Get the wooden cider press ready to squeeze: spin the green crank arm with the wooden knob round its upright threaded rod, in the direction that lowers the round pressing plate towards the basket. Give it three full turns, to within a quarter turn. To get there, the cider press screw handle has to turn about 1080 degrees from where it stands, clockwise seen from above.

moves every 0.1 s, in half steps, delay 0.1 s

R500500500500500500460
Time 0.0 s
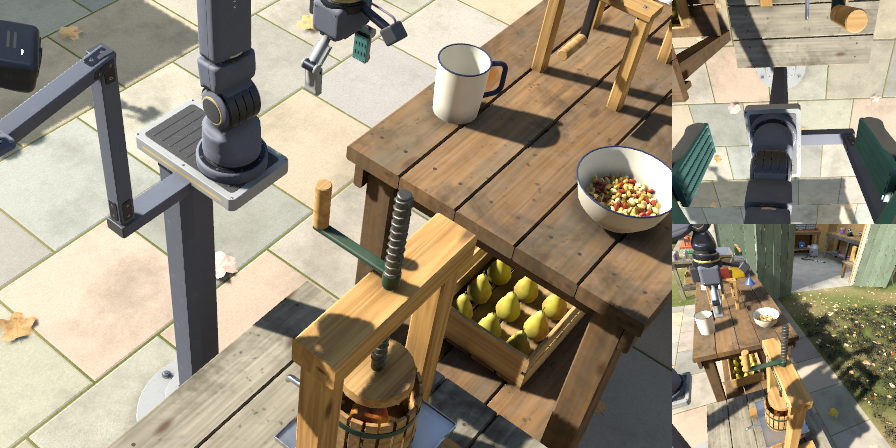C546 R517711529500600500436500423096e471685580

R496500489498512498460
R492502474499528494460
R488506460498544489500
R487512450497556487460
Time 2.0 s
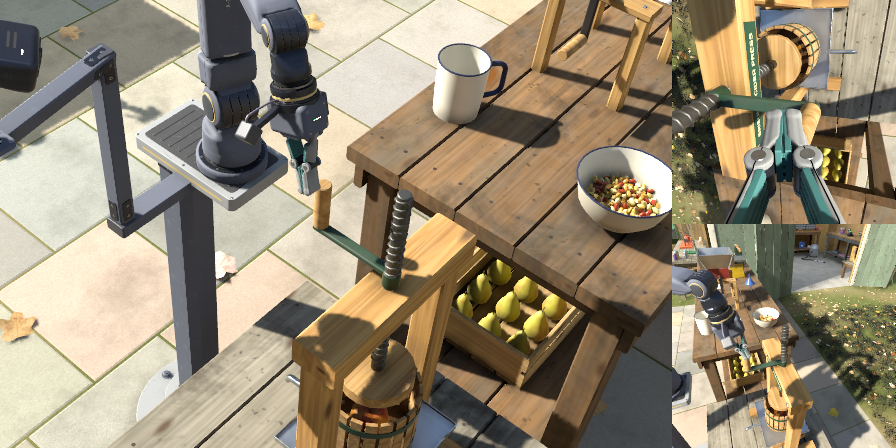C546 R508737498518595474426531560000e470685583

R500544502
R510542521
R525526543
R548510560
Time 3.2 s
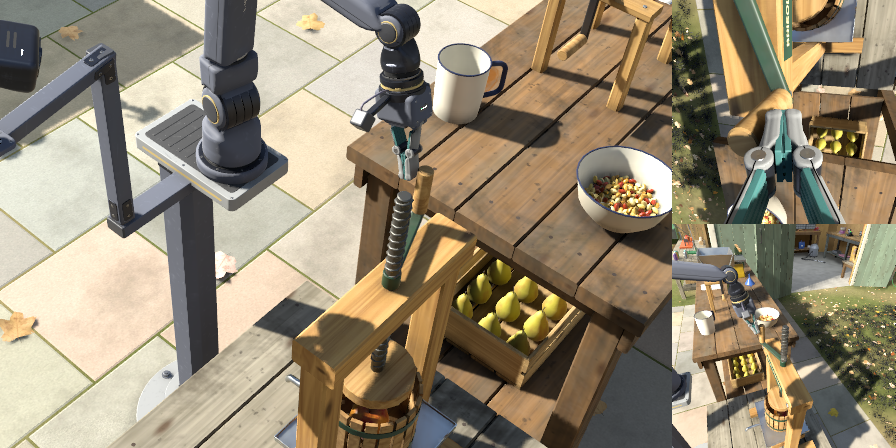C546 R553746517517595474426530560000e481685572

R596500448
R585500431
R572500418
R556500406
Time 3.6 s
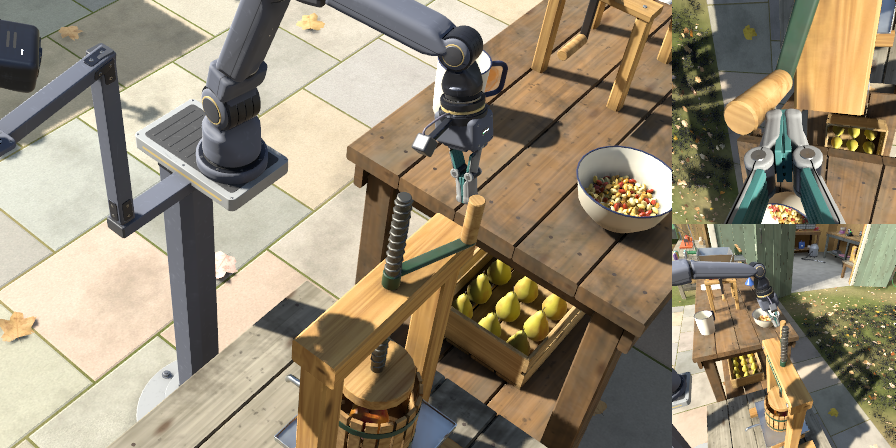C546 R572746502517595475426530560000e498691555

R541500399
R525500391
R507498389
R486498390497500497500
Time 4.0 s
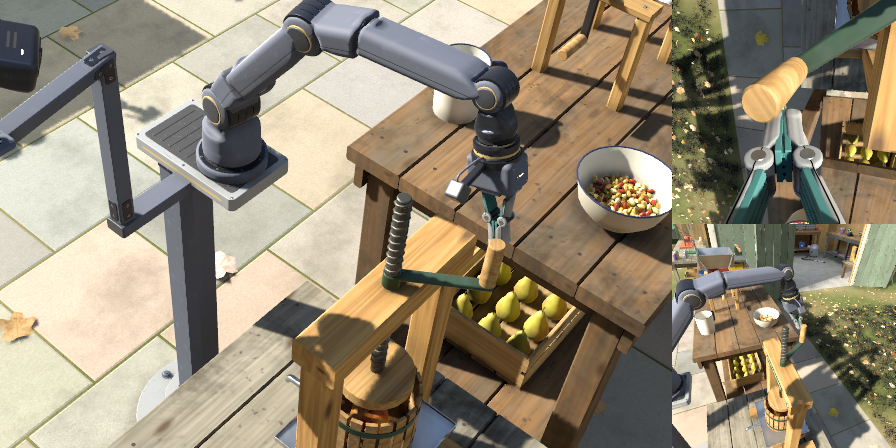C546 R578746482518595475426530560000e508700543

R471498393495500495500
R453498399493500494500
R439498408493500496500
R423498421
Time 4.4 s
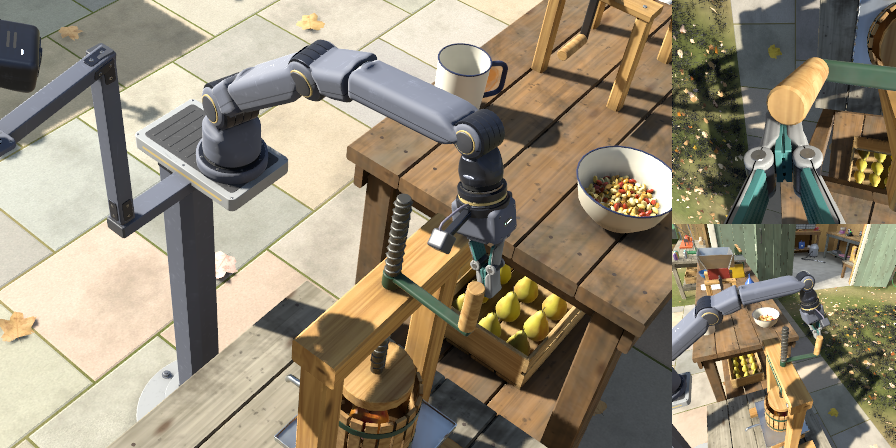C546 R570746460520594472427533559000e510711530

R412500435
R402500451502502502500
R396500468503502503500
R392500486503500503500e430464509
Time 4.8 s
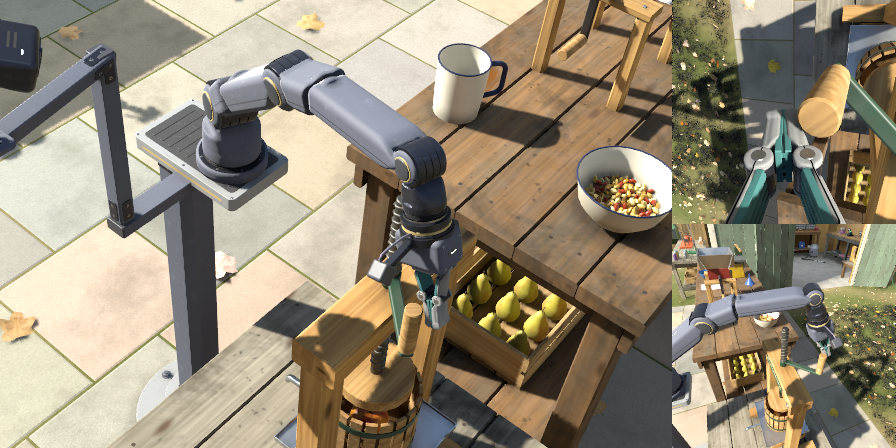C546 R547746446520594472427533560000e498710524

R392500504503500503500e427456524
R394498525
R399500541
R407500557
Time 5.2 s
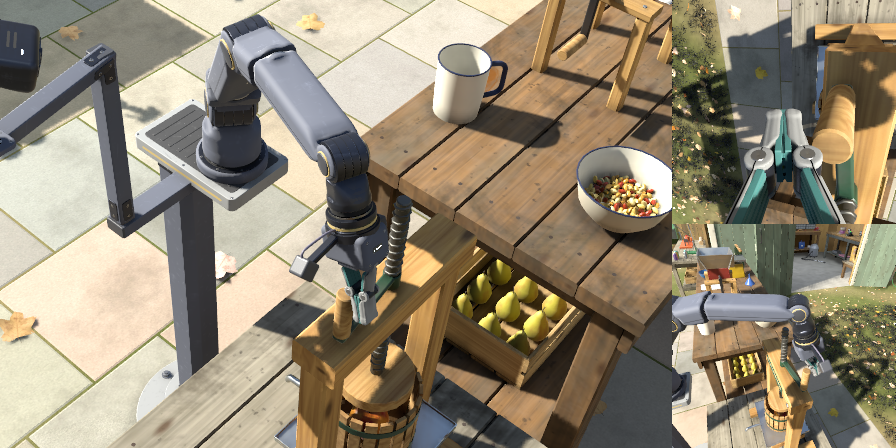C546 R523746450519594473426532560000e482698534

R416500571
R432502583
R444502594
R461502602
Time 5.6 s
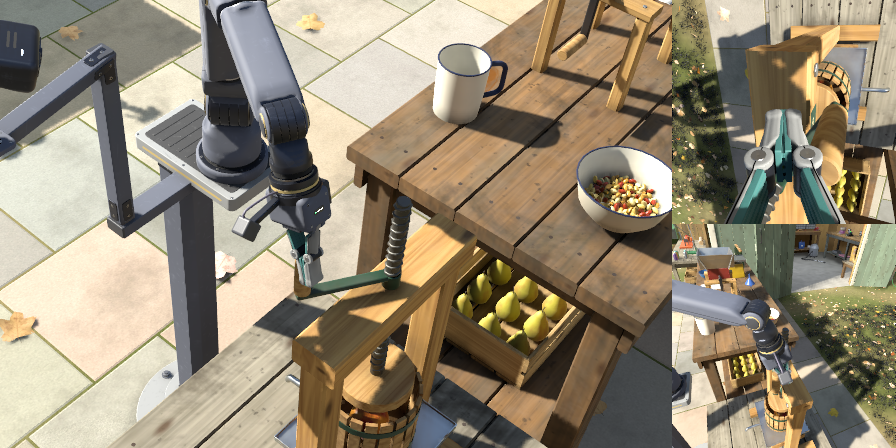C546 R507746468519594473427532560000e475688555

R478502606
R498500610
R517500608
R536500604
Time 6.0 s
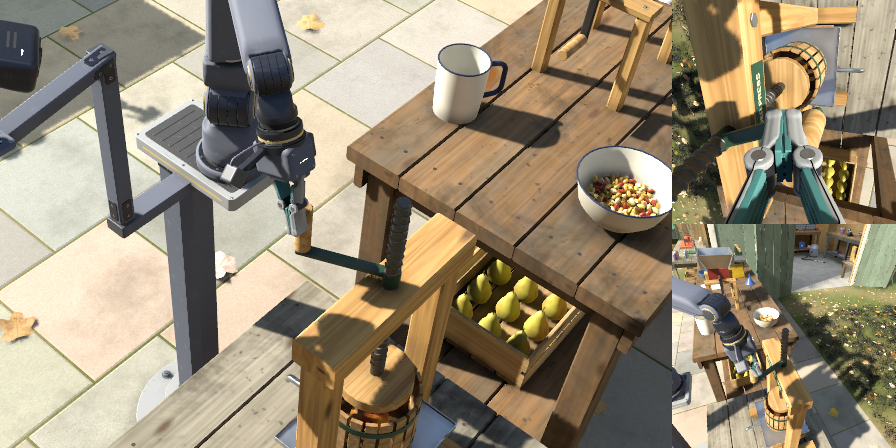C546 R506746492519594473427532560000e476685580

R550500597
R564500588
R577502577
R589500561
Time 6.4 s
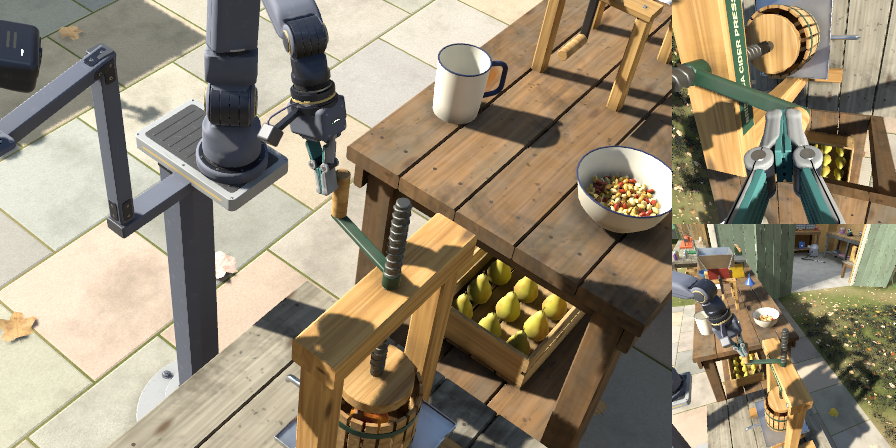C546 R520746512518595473426531560000e477686594

R600500547502498500500
R604500528
R606500512
R595498497
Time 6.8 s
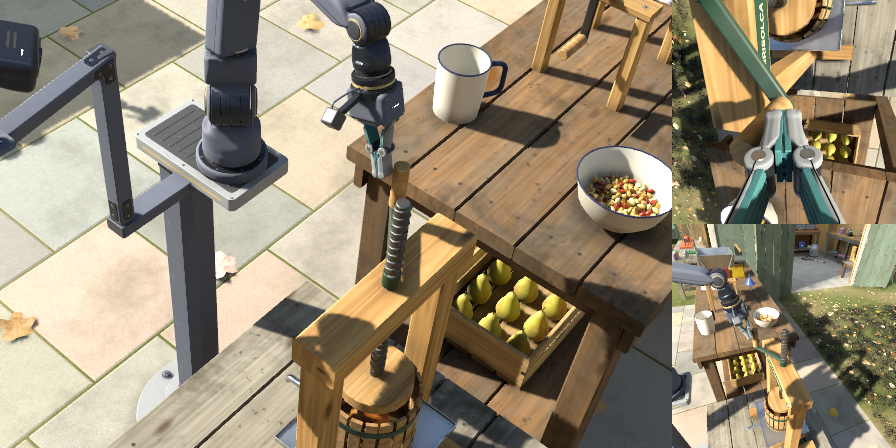C546 R543746519517595474426530560000e478685585

R576498489
R545500490
hold
R502500498
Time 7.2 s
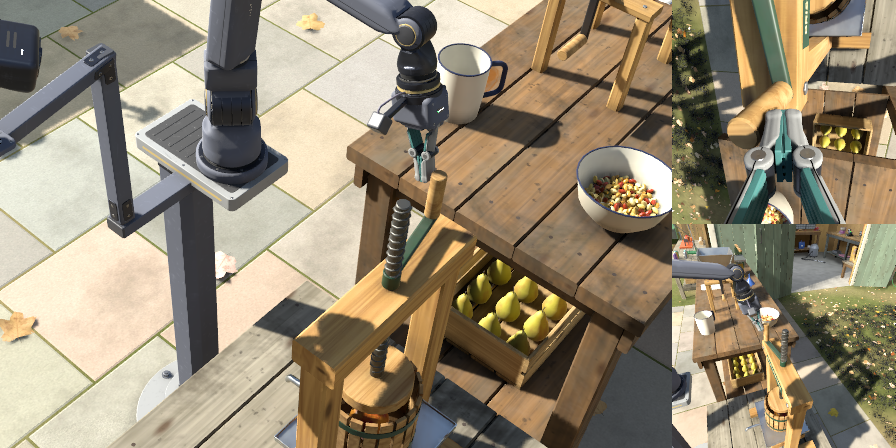C546 R553746517518595474426530560000e480685572

hold
R505500497
R528500486
R556500470
R573500449
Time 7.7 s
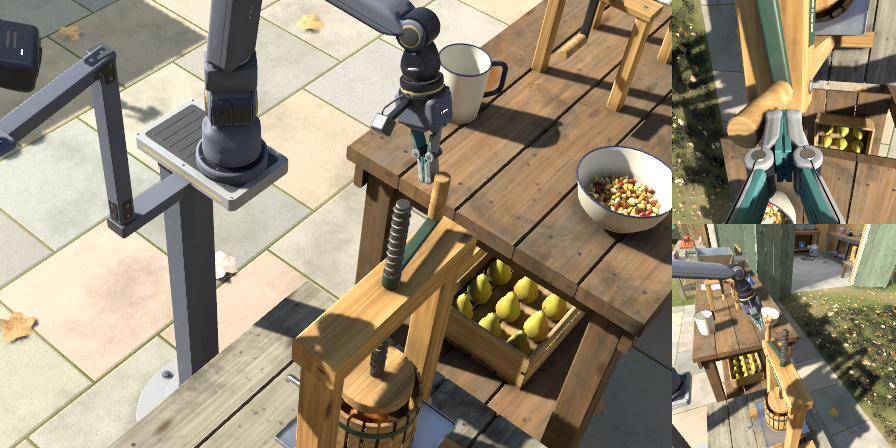C546 R556746516518595474426531560000e481685568

R579500434
R571502420
R559502411
R541502401
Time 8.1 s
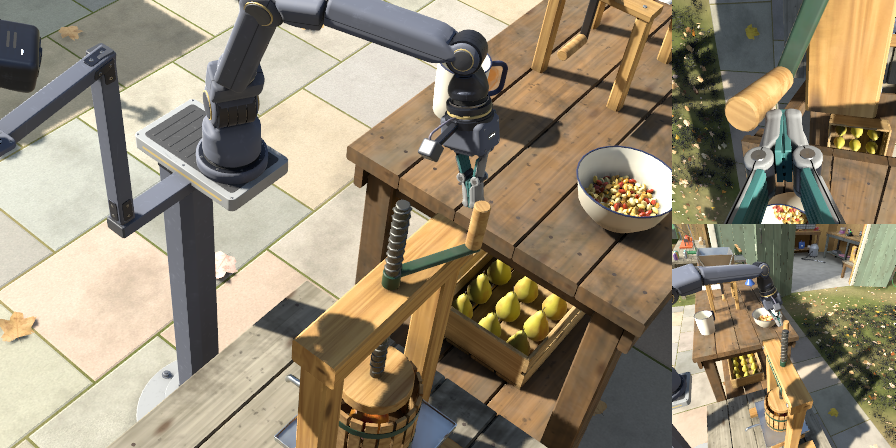C546 R574746500518595475426530560000e497697541

R524500395
R504500390e536558440
R488498391497500497500
R470498395495500497500
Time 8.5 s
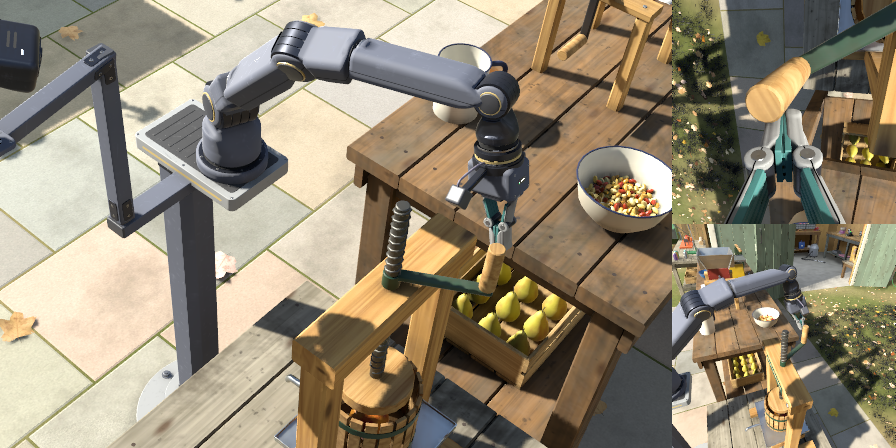C546 R577746476518595475426530560000e506710528

R457498400493500496500
R441500409493502496500
R428500420495500497500
R414498436498500500500
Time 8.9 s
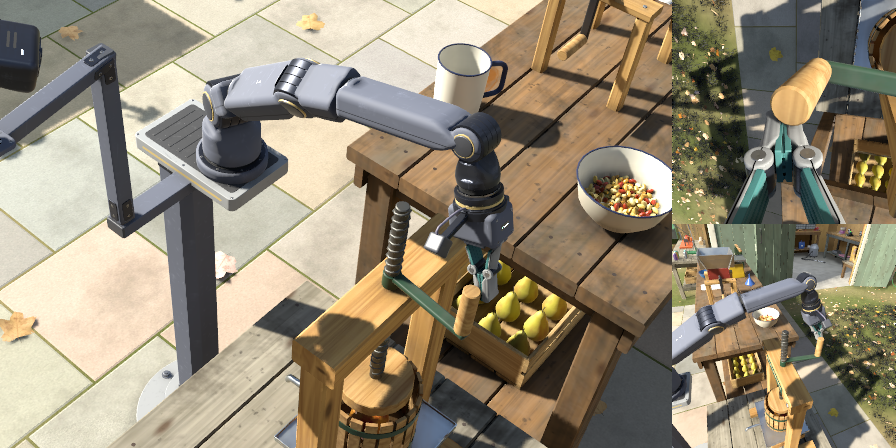C546 R568746458520594471427534559000e505714523

R405498448
R399498465503500503500e433486487
R395500483505500503500
R393500502503500503500
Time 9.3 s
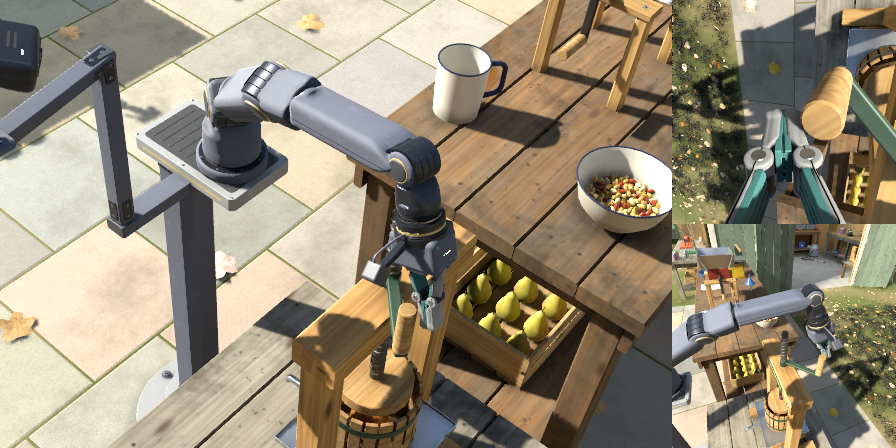C546 R545746446520594472426533559000e488711519

R393500519503500503500
R400500535e429442560
R407500551e449436583
R415500567e471434602
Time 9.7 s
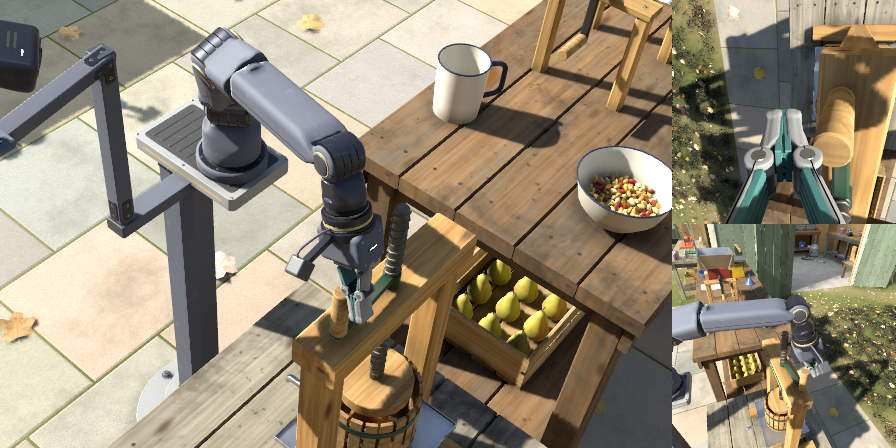C546 R522746451519595474426531560000e472698532

R427500578e493440611
R441502589e513450616
R455502599e523460618
R474500605e525472616
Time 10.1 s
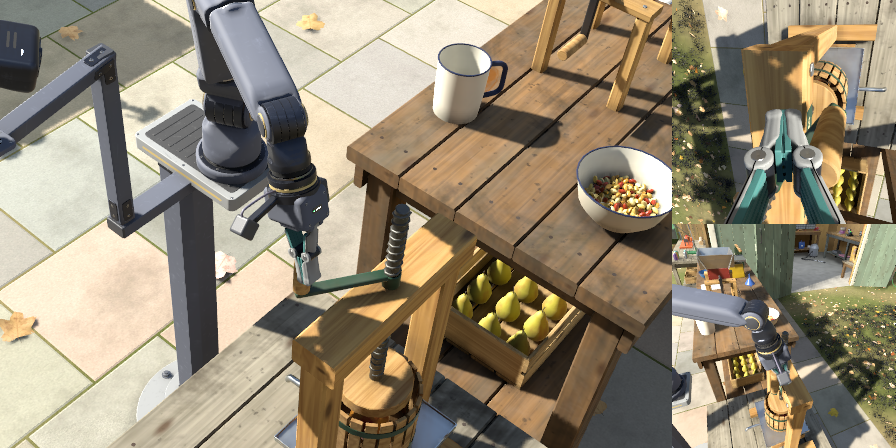C546 R507746469519595473426531560000e473687558

R492500607
R509500607e512492603
R523500606
R543500600
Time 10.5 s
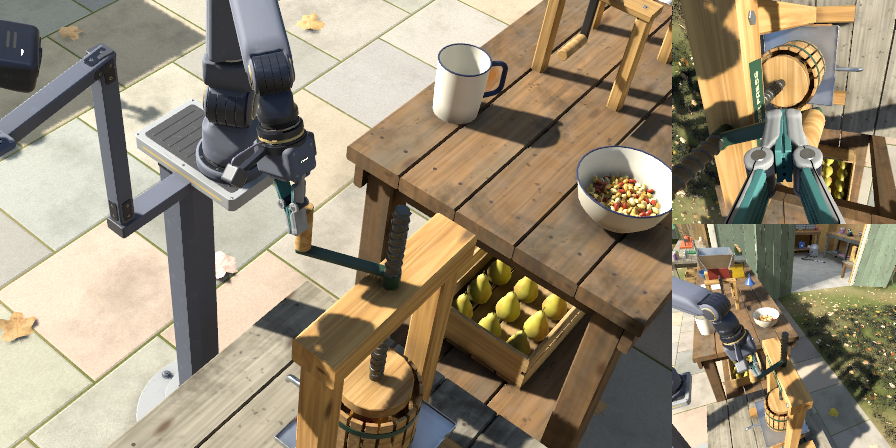C546 R506746493519595473426531560000e476685582

R557500591
R572500580
R583500568
R591500553
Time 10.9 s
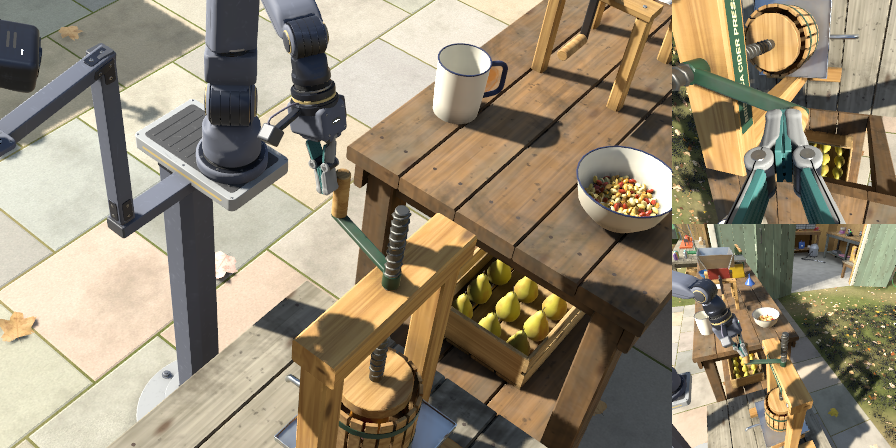C546 R520746512518595474426531560000e476686594

R598500538
R606500520
R608500502
R606500485
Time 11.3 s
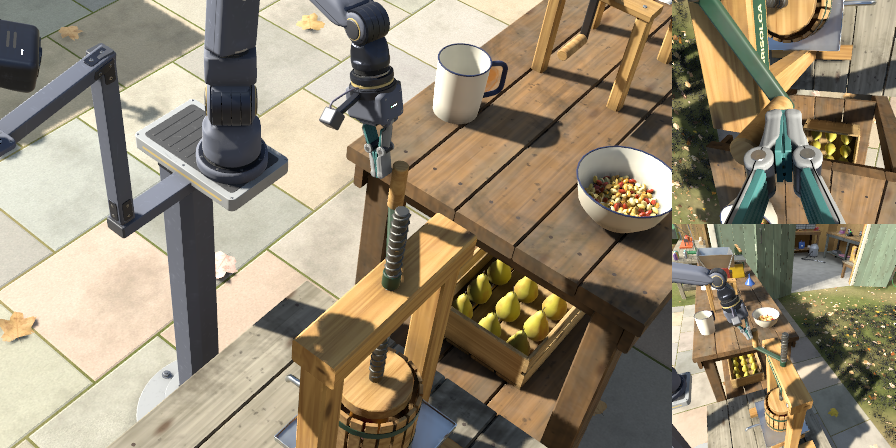C546 R542746519517595474426530560000e479685581

R601500470
R595500452
R590500436
R577500423
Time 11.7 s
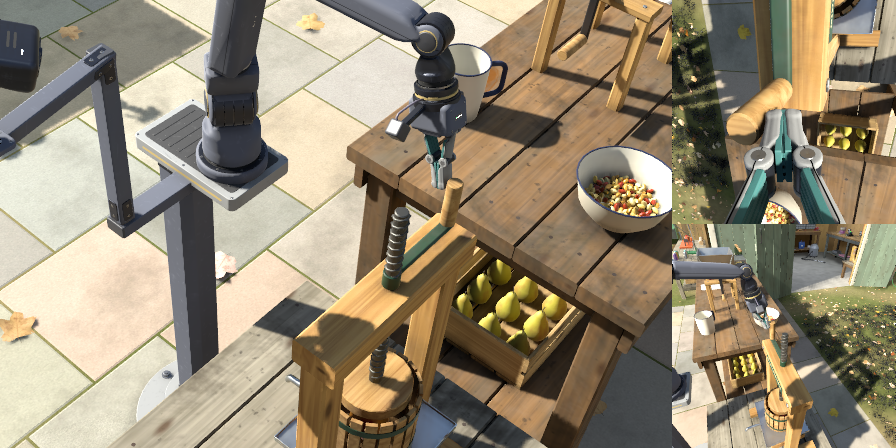C546 R564746511518595475426530560000e488690552

R563502414e559552413
R547502402e554554422
R532500396e551556436
R512500392e543554446
